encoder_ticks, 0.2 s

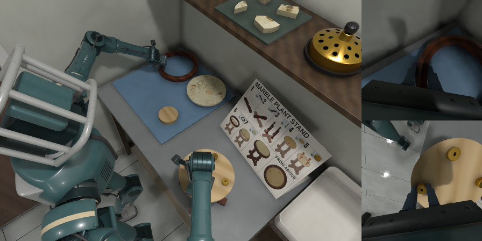R joints 106 47 -97 116 -78 90 -72, 394 -172 229, -1 -1 -100, 63 77 -1, 24. L joints 89 70 -125 71 59 -46 -90, 475 658 33, 26 52 -81, 90 -43 2, 28. Torso joints 401. Base. Camera 257 -426 1073, 17 53 -83, 95 -31 -1
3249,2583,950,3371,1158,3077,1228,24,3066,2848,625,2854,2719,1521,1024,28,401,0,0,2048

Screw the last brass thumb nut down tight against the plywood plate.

3261,2581,934,3372,1161,3069,1579,19,3064,2847,625,2852,2721,1521,1024,0,402,0,0,2048
